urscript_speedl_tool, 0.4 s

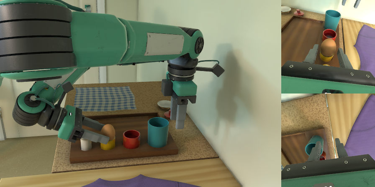R 107 337 622, 0 100 0, 18 0 -98, 39. L -94 400 645, 88 44 18, 19 1 -98, 53. Base. Camera 462, 1 39 92, 100 -3 0

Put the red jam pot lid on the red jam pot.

speedl(in_tool([0.005, -0.016, 0.005, 0.00, 0.00, 0.00]), a=5) # right
rq_move(164) # right
speedl(in_tool([0.005, -0.004, -0.018, 0.00, -0.01, 0.01]), a=5) # left
rq_move(133) # left
set_base([0.000, 0.000, 0.000])
